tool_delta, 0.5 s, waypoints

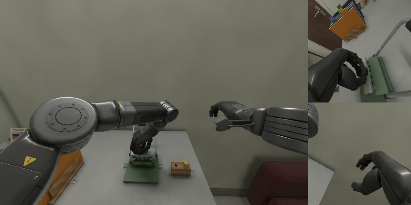R 241 213 349, 4 83 56, 4 -56 83, 42, tips 15 18 124, 24 76 125, 6 75 125, -10 40 66, -21 39 60. L -57 373 366, -1 100 -1, 98 1 18, 23, tips 16 -28 123, 25 -67 125, 5 -65 124, -10 -40 64, -21 -39 57. Base. Camera 486, 0 36 93, 100 1 0

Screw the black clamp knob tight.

R501500500500500500501t500500500i500500500m500500500r500500500l500500500 L500499500499501627485t502471489i497517495m501511496r500500495l500499496 B500500500
